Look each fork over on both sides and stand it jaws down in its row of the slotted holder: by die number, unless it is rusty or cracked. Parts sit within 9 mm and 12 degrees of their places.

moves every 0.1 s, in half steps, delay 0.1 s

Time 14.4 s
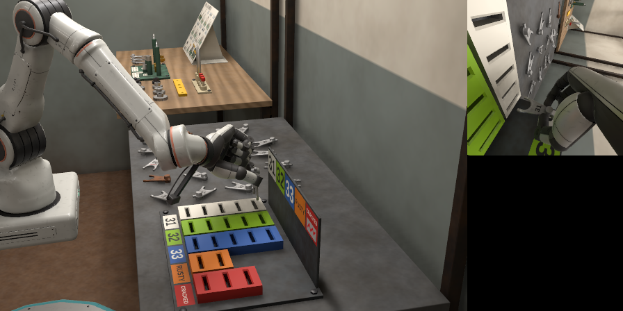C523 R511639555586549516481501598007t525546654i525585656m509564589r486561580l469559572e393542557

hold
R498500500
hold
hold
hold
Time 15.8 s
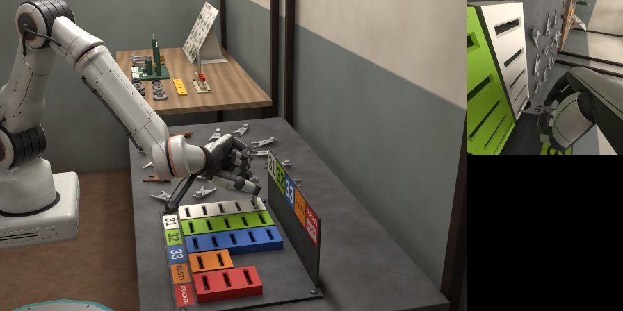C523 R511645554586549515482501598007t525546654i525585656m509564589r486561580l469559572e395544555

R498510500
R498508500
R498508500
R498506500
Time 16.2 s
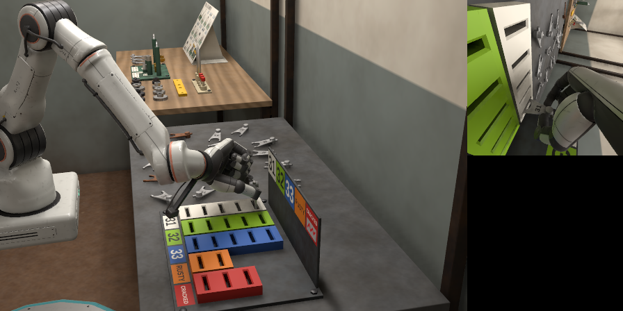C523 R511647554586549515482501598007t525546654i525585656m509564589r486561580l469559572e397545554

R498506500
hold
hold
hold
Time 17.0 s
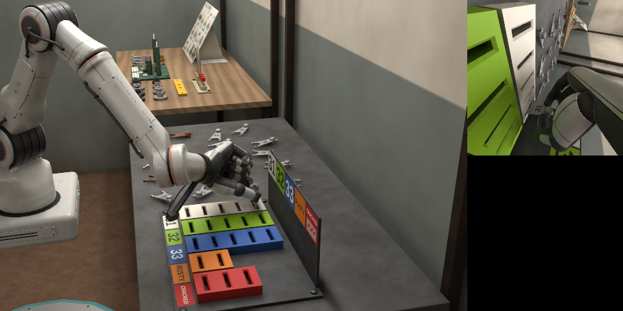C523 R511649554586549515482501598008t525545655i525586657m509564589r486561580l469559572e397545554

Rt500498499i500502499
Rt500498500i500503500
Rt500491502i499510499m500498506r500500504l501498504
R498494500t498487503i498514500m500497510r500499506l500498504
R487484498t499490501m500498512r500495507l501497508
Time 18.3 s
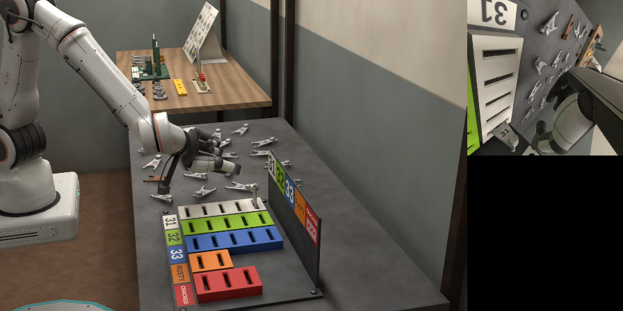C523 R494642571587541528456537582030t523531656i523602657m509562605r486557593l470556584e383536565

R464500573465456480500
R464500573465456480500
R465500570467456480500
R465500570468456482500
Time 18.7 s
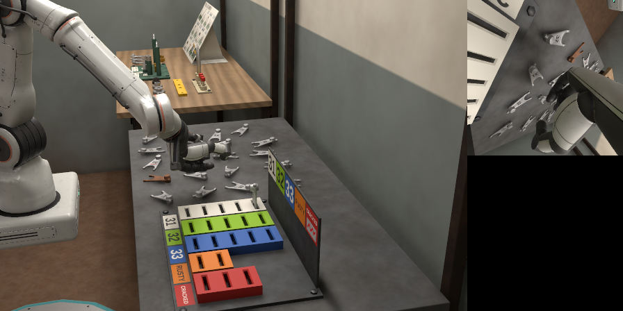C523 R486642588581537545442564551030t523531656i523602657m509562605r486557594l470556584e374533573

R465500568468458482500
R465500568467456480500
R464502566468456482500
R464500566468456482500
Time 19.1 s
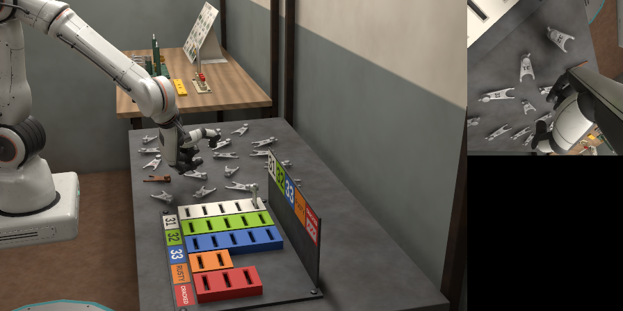C523 R478643604569539561443581513029t523531656i523602657m509562605r486557594l470556584e366532578

R464500566468456482500
R466502564468456482500
R466502564468454482500
R464504564468456482500
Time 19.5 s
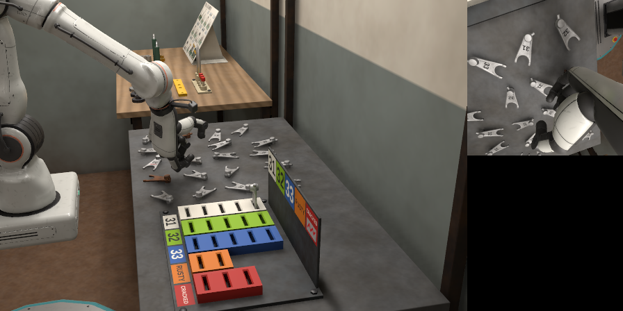C523 R470644619553547571457587474029t523531656i523602657m509562605r486557594l470556584e358531579

R464504564467458480500
R464504564469456480500
R464506562469456480500
R464508562469456480500
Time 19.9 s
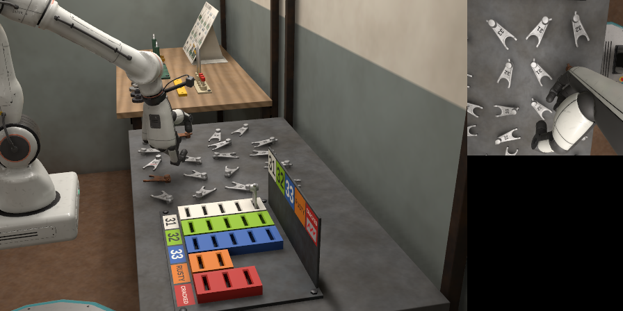C523 R461645634536558573485581443029t523531656i523602657m509562605r486557594l470556584e353531578

R461508561471456479500
R461510559471456479500
R459510559473456479500
R458512557473454479500
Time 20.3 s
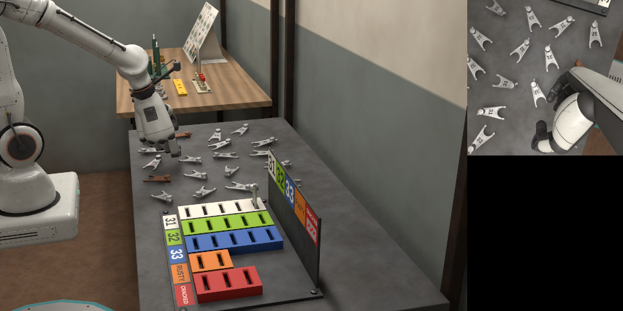C523 R452648647523570568519565427029t523531656i523602657m509562605r486557594l470556584e352531576

R456514556473452479500
R454512556473452479500
R454510554475454478500
R454512554475454478500
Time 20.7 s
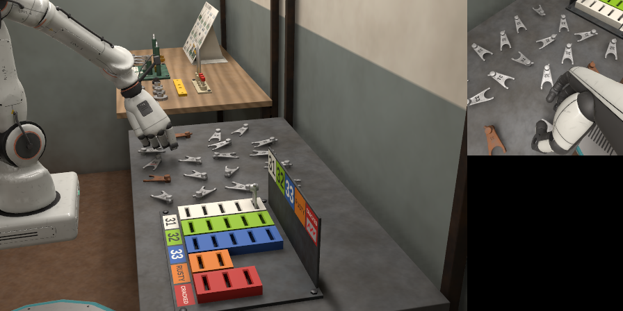C523 R442651660512580558555543429029t523531656i523602657m509562605r486557594l470556584e355531577

R454512554475452478500
R454508554475452478500
R452508555477454478500
R450508557477454478500
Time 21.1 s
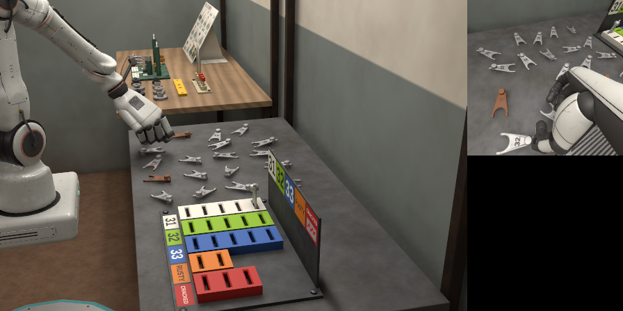C523 R431654671508589544583519448029t523531656i523602657m509562605r486557594l470556584e358531581

R454510554480458480500
R465512542485470485500
R479512527492482491500
R490508512497492496500
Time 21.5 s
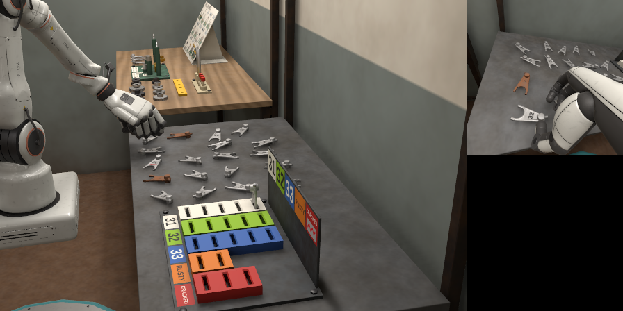C523 R422657681511594533595500470029t523531656i523602657m509562605r486557594l470556584e360532588

hold
hold
hold
hold
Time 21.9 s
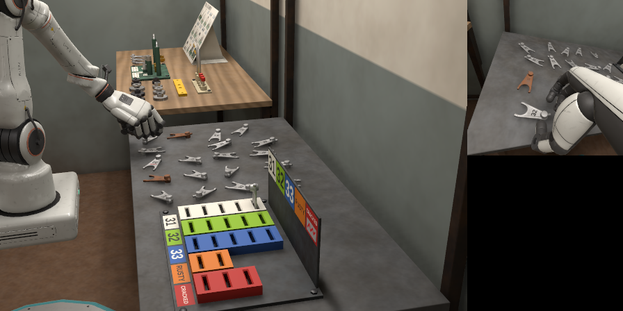C523 R422658682511594533596499472029t523531656i523602657m509562605r486557594l470556584e360532590

hold
R501500496
hold
hold
hold
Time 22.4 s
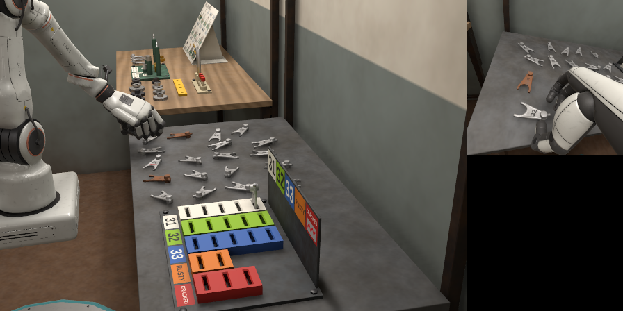C523 R422658682511594533596499472029t523531656i523602657m509562605r486557594l470556584e360532590

R500506500t500505499i500495499
R502516500
R503526504
R503530505i500495500
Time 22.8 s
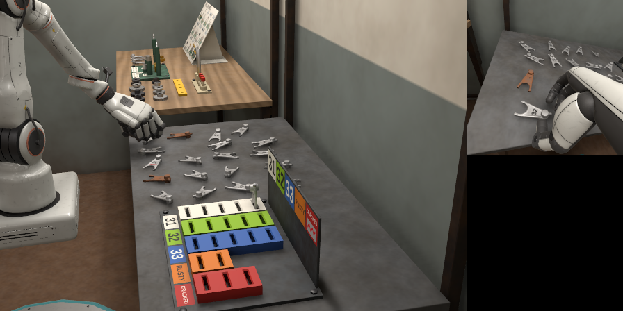C523 R422660682511594533596499472023t523535655i524598656m509562605r486557594l470556584e360532592

R501526506t501505499i501495500
R501516504t501504500i501495500
R502506502t501504500i501495500
R502502500t500502500i500495500
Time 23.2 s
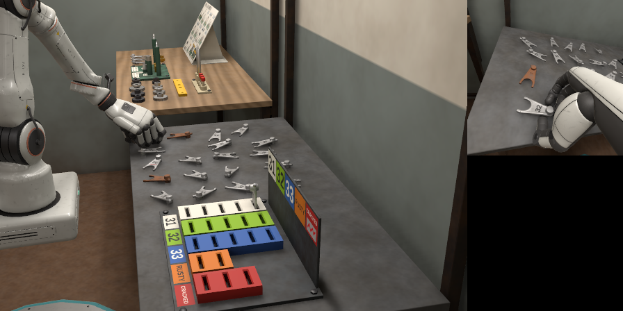C523 R422665684510594533596499472016t524539654i525592656m509562605r486557594l470556584e362533597

Rt500502500i500495500
Rt500502500i500495500
Rt500503500i501495500
Rt500504500i501495500
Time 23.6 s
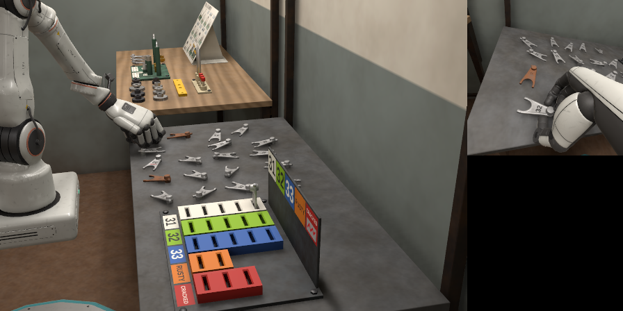C523 R423665684510594533596499472011t525542654i525587657m509562605r486557594l470556584e362533598

Rt500504500i500499500
Rt500501500i500498499r500501499
Rt500505498i501494497m500500497r500501497l500500497
Rt501509496i502490495m500500495r500500496l501500496
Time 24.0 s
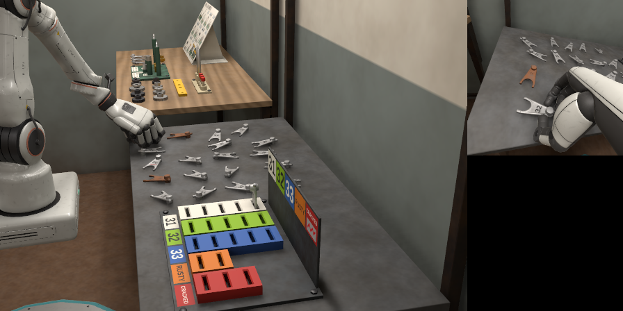C523 R422665684510594533596499472009t525544654i525585657m509562605r486557593l470556584e362533598

Rt501510496i502490495r500500496
Rt501511496i502489495m500500495r500500496l501501496
Rt500509497i501491496m500500496r500500496
Ri501492497m500500496r500500496l500501497
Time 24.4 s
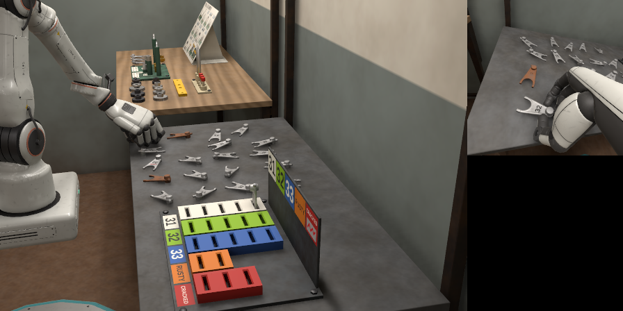C523 R422666684510594533596499472007t525544654i526584656m509562599r486557588l470556579e362533598

R502498498500500502500t500510497i501491497m500500496r499501496l500501497
R504490491503504504500t500511496i502490496m500500496r499501496l500501497
R508478480507512507500t500509497i501491496m500500496r500501496l500501497
R518470468513524514500t500506498i501494498m500500496r500501496l500501497
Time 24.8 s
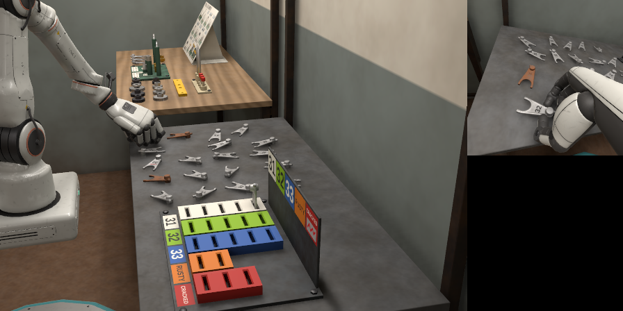C523 R423664683509594534595501470007t525544654i525584656m509562593r486558583l470558575e362533597

R531468459518534521500t501505498i501495498m500501496
R540468457522538526500r499502498l500501498
R549466458522540530500t501507498i501493497m500501499
R553466457522540530500t500508497i501492496r499502499
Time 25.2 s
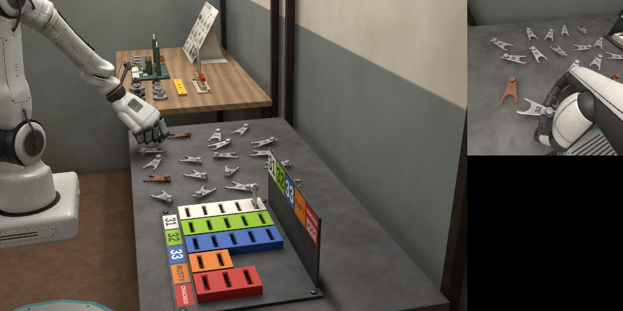C523 R430657675504589546583523448008t525544655i525584657m509563589r486559580l469559572e360532587

R555466456522538530500t501509497i502491496r500502499
R556466452524538530500t501510496i502490495
R557466448526538529500t501511495
R554470442526536529500i502490495
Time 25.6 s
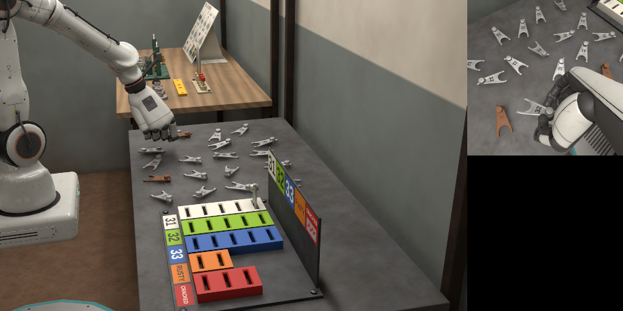C523 R442650666500579561557550435008t525544655i526583657m509564589r486561579l469559572e359531581

R552474443526536527500
R547476440527536525500
R543476440529536525500
R539478439531536524500
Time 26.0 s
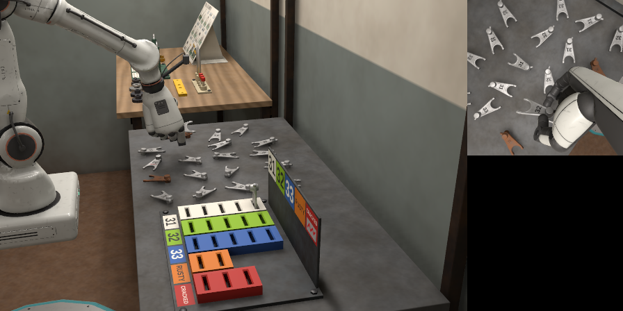C523 R453644654504565576526573436008t525544654i526584657m509564589r486561579l469559572e358531580

R537480440533536524500
R533480442535534522500
R532478445535536522500
R530478445537536521500
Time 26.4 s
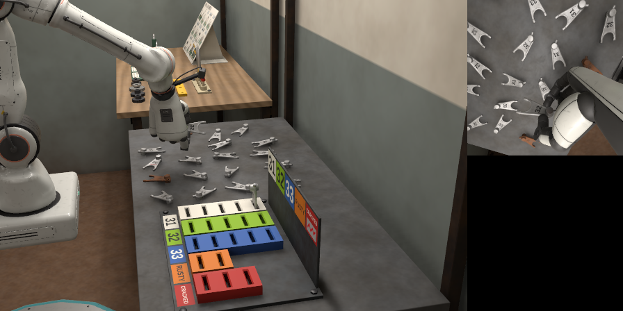C523 R462638642516545588495589455008t525544654i526584657m509564589r486561579l469559572e359531580

R528478447537536521500
R528478447537536521500
R528478447538536519500
R530478447538536519500
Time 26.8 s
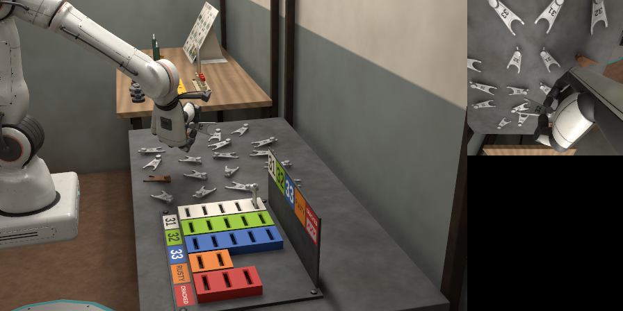C523 R469632630536524590472595486008t525544654i526584656m509564589r486561579l469559572e362531579

R530478447538536519500
R528476447538536519500
R528478445539536521500
R527478444541534520500
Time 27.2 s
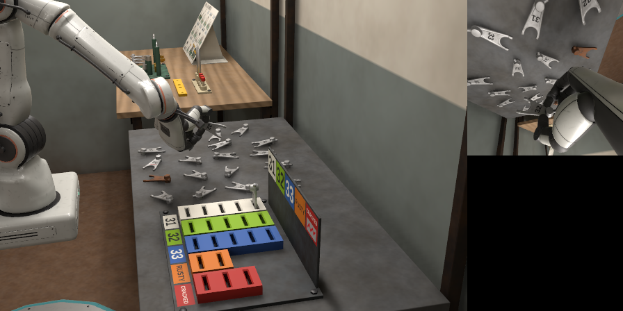C523 R477626618558506581459588523008t525544654i526583656m509564589r486561579l469559572e366532578

R527480444541532520500
R527480444541532522500
R530482445539532523500
R529482443541530522500
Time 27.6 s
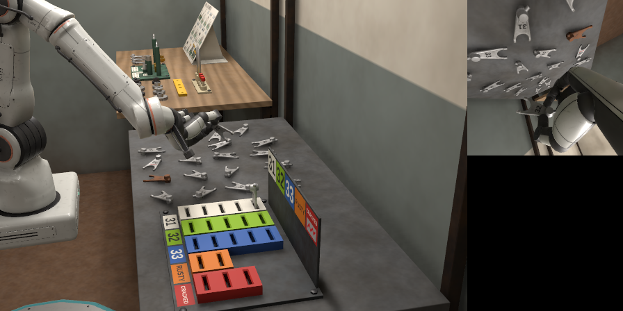C523 R484622605577495564455567559008t525544654i526583656m509564589r486561579l469559572e372533574

R529484441541530522500
R533482438543530522500
R535482438543526520500
R535478432540526516500
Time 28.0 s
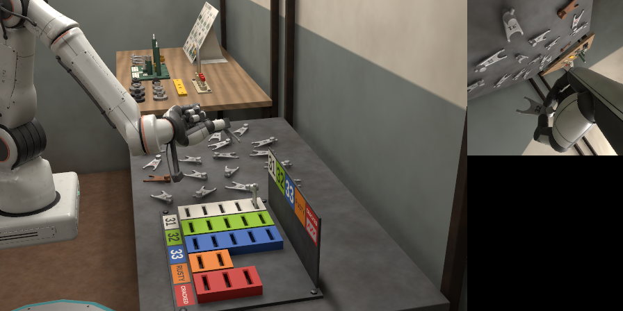C523 R492618591590493543462536585008t525544654i526583656m509564589r486561579l469559572e377534570

R535474428535526511500
R525476442525520503500
R515482462514514497500
R504490481
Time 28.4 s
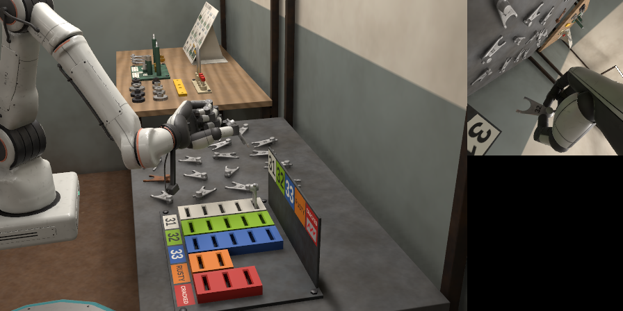C523 R499613576596492527474513596008t525544654i526583656m509564589r486561579l469559572e382536565

hold
hold
R500498502
R500498500500502500500
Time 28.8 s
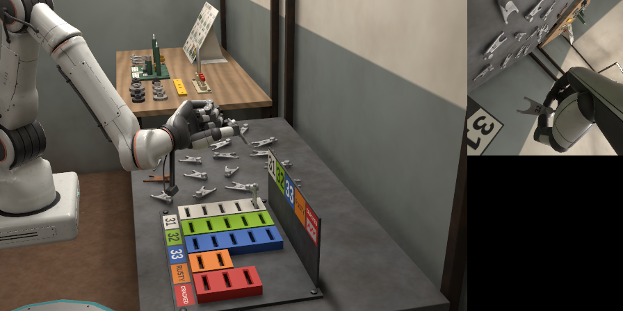C523 R500613575596491525476512596008t525544654i526583656m509564589r486561579l469559572e382536564

R505496485501502504500
R510494467502502508500
R521496443502504520500t502511495
R529500421503506534500
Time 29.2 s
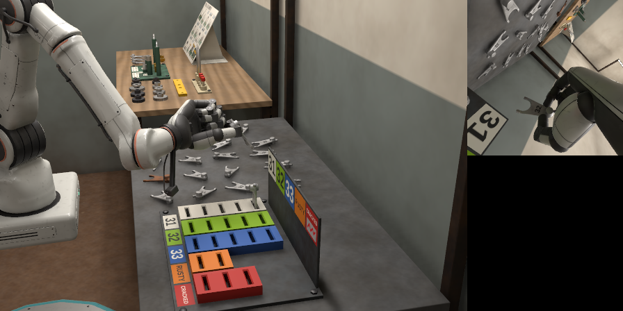C523 R501612570597495523477510597008t525544654i526583656m509564589r486561579l469559572e382536564

R535508407502508542500
R538520403503510544500
R537538409504510542500
R533558418504510540500
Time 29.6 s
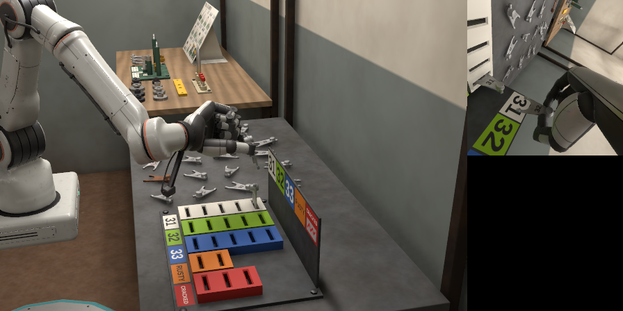C523 R509617549595525518481501598008t526544654i526583656m509564589r486561579l469559572e385539558

R526578436502510532500
R518588456500508522500
R508574478498504513500
R501548494
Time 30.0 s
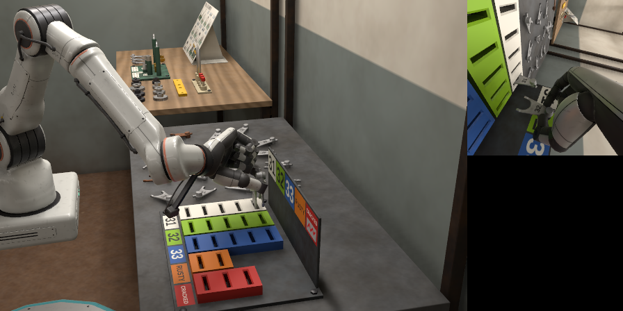C523 R514635536588545515486495599008t526544654i526583656m509564589r486561579l469559572e396546549

R498524500
R496508503
hold
hold
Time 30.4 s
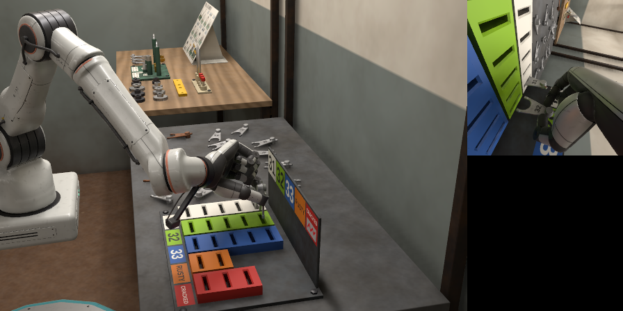C523 R514640536588545514486496599008t526544654i526583656m509564589r486561579l469559572e398549547

hold
hold
R498498502
R497498505
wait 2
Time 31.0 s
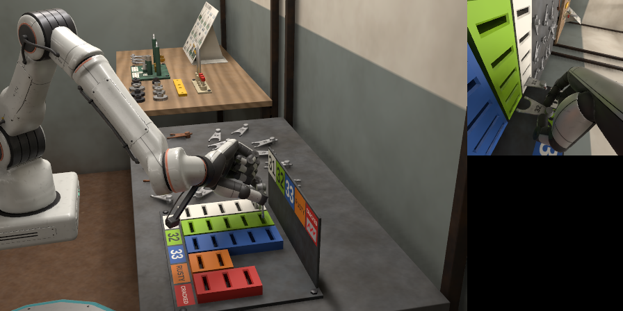C523 R514640536588545514486496599008t526544654i526583656m509564589r486561579l469559572e398548547

hold
R498498500500498498500
R500500498496494499500
R500502498496494499500
R500506500
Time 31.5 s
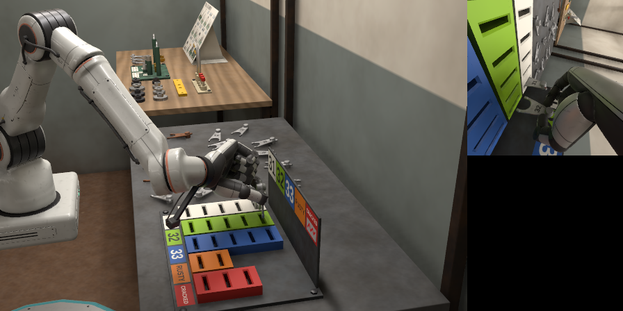C523 R514640536588545515484498599008t526544654i526583656m509564589r486561579l469559572e398549547

R498508500498500498500
R498508500
R498508502500500500500
R498510502
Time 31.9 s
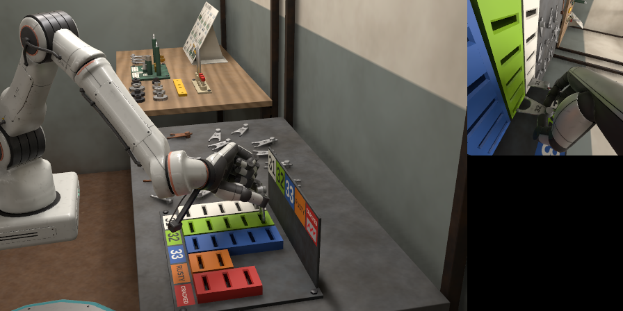C523 R514642536588545515483499599008t526544654i526583656m509564589r486561579l469559572e399549546

R498510500
R498510500
R498508500
R498508500
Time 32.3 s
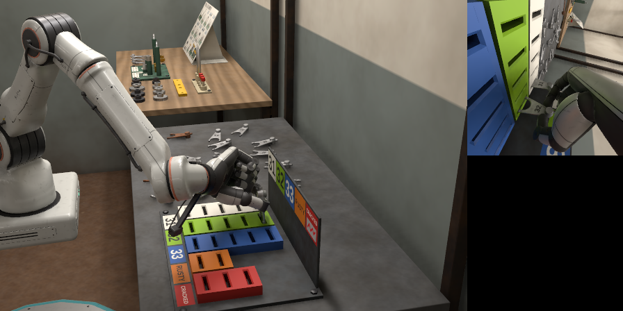C523 R514645536588545516483499599008t526544654i526583656m509564589r486561579l469559572e400550545

R496510501
R498510500
R498508502
R498506502
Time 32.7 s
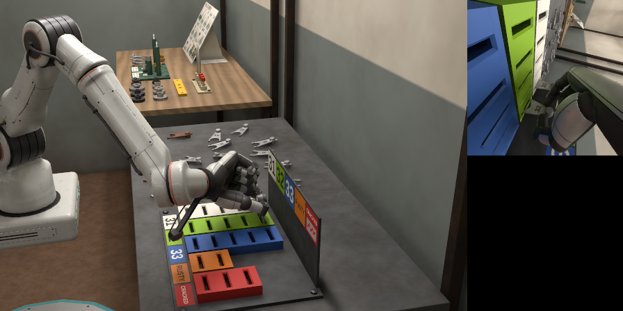C523 R514647536588545516483499599008t526544654i526583656m509564589r486561579l469559572e401551544

hold
hold
R498498500
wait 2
R498500500t500506498i501495498
Rt501500500i500499500
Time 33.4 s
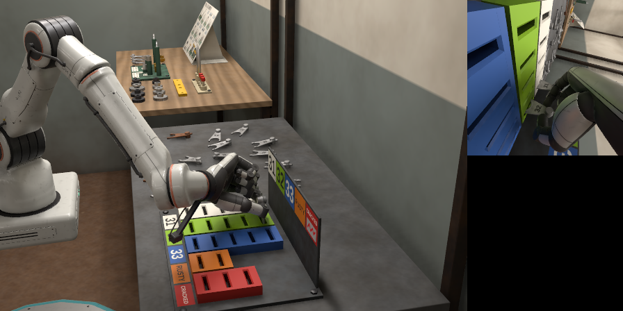C523 R514648536588545516483499599008t526544654i526583656m509564589r486561579l469559572e402552544

Rt500499500i500501500
Rt500498500i500501500
Rt500498499i500502499
R498496502t500497500i500502500
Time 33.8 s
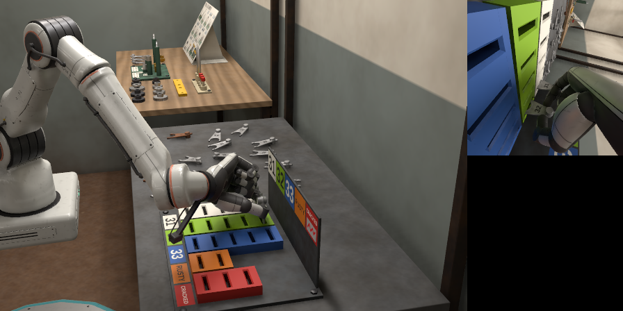C523 R514649536588545516483499599011t526542654i526586657m509564589r486561579l469559572e402552544

Rt500496500i499504499
R498496500t500498500
R492492500t500501500
R485484499i500502500m500499506r500498505l501498505
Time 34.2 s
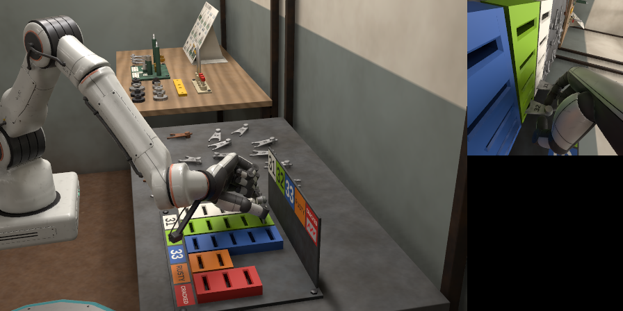C523 R514648536588545516483499599016t526539654i525589656m509564589r486561579l469559572e402552544

R477478496t499502500m500498510l500498505
R475472495m500497511r500497510l501497508
R475474497m500500509l500499505
R482480500i499501500m500501506r500500505l500500504
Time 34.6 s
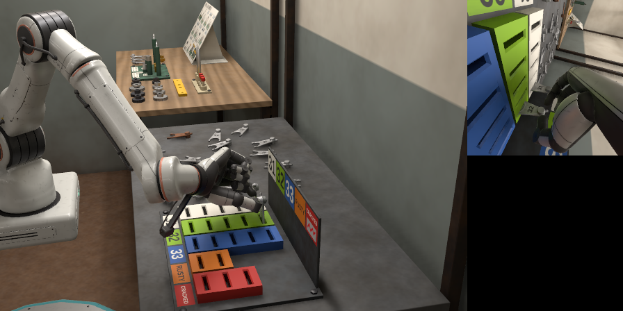C523 R510643535588545516483499599013t525541654i525591656m509561600r486558587l469556579e398549545

R490490500r500500503l501500502
R496494501m500500502r500500503l501500502
R498498500l501500502
Rr500499502l500500502
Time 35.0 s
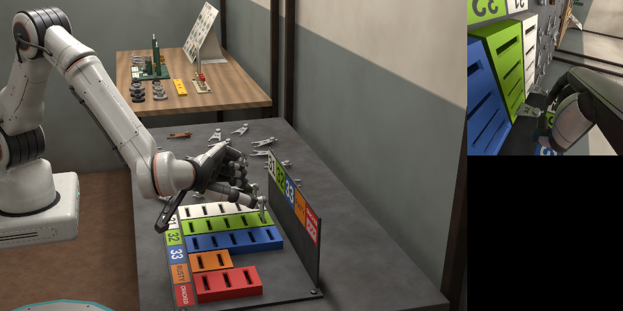C523 R508642535588545516483499599014t525541654i524592656m509562605r486558592l470556582e396547546

hold
Rl501499501
R495494503496498499500t499494500i499506500l501499501
R487488507491496496500t498490501i498510501
R480482512480490490500i499509501
R477482519466484484500t499495501
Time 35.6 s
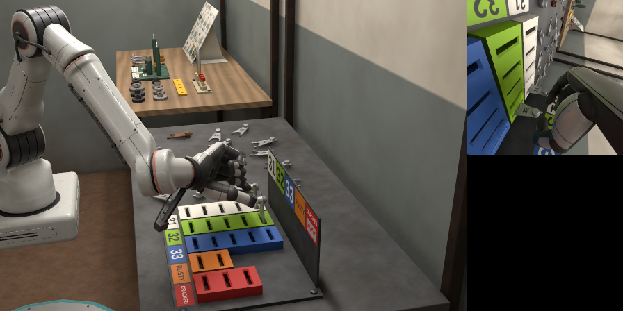C523 R507641535588544516481502598022t524536654i524597657m509562605r486557594l470555584e394546547

R478484525458480482500i500501500
R480486524455478480500
R482488522453476479500
R483490518455474478500
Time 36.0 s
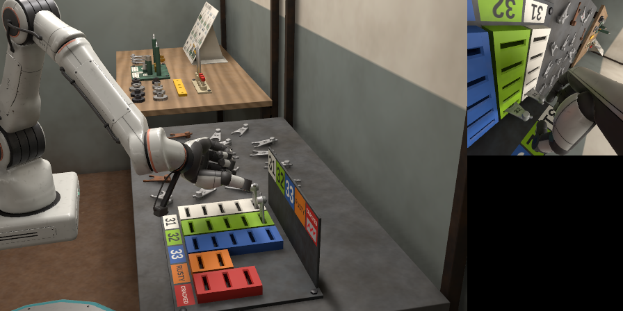C523 R502637540592536517470534589029t523531655i523602657m509562605r486557594l470555584e387540555

R483490518455474478500
R485492515455474478500
R484492513455474478500
R484494513457472478500
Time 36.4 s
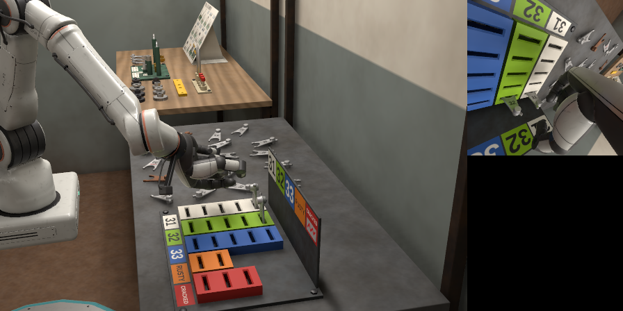C523 R499635544593527524464567565029t523531655i523602657m509562605r486557594l470555584e381536562

R486494513457472478500
R486496511457472478500
R485496509457472478500
R484498509457472480500
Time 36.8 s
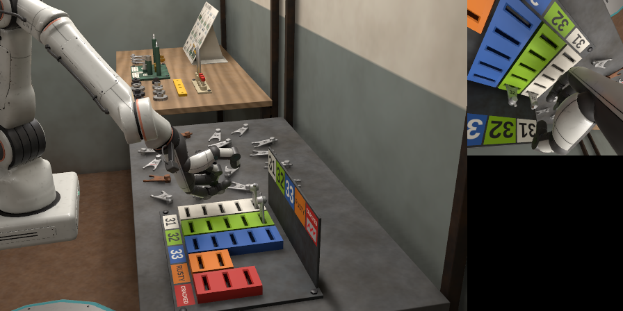C523 R496633547591520537468589531029t523531655i523602657m509562605r486557594l470555584e374534567

R485500509457472480500
R485502509457470480500
R484504509457470480500
R484506509457470480500
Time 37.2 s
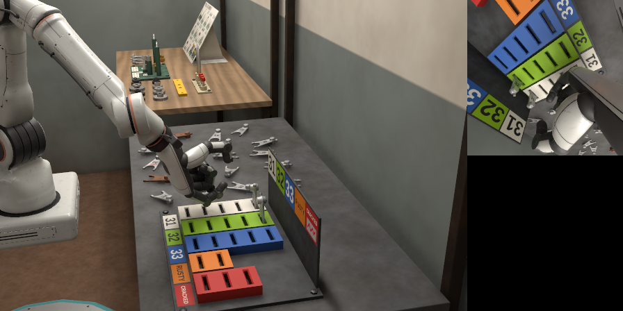C523 R493634550584520550480598494029t523531655i523602657m509562605r486557594l470555584e369532571

R486508511457470480500
R486510513460470482500
R487512515458472482500
R489510516458472482500
